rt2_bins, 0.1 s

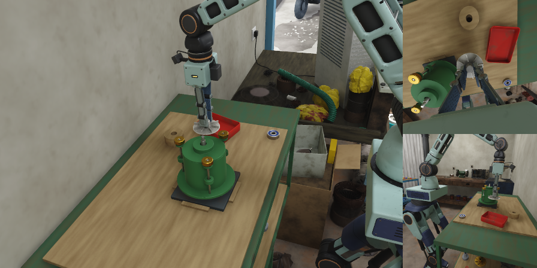R 546 -45 148, -1 0 -100, 1 -100 0, 20. Base. Camera 203 735 683, 35 -75 -57, -92 -37 -7

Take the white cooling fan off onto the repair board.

0 129 125 109 128 128 128 238 128 128 128
